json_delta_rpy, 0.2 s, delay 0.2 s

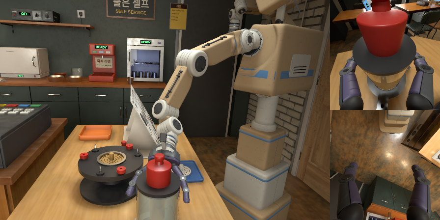R 385 -139 474, 0 0 -100, 0 100 0, 126, tips 0 -74 146, 0 74 147. L -198 841 129, -66 64 -39, 69 72 0, 126, tips 0 72 146, 0 -72 147. Base. Camera -576 1113 480, 77 -58 -27, -59 -81 4

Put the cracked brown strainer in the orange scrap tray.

{"left": {"position": {"x": 15.0, "y": -15.0, "z": 1.4}, "grip": 0.74, "thumb": {"thumb_x": 0.0, "thumb_y": 2.7, "thumb_z": 0.1}, "index": {"index_x": 0.0, "index_y": 11.0, "index_z": 0.6}}}
